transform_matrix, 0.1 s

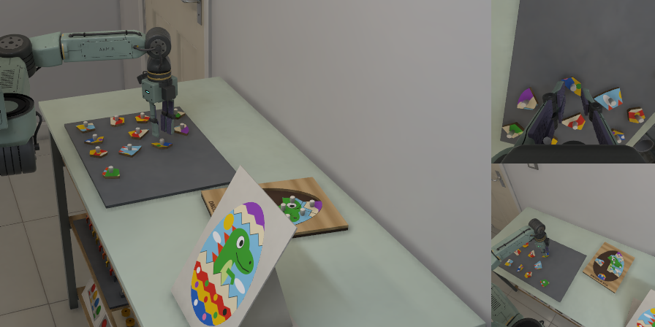R 652 275 886, 0 0 -100, -93 -37 0, 27. Base. Camera 126 -1505 1766, 35 81 -47, 92 -39 2
matrix: 0.371 -0.929 0.001 0.652 -0.929 -0.371 0.000 0.275 0.001 -0.001 -1.000 0.886; gripper: 0.027
base: 0.000 0.000 0.000

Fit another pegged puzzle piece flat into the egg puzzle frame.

matrix: 0.371 -0.929 0.002 0.652 -0.929 -0.371 0.000 0.275 0.001 -0.001 -1.000 0.879
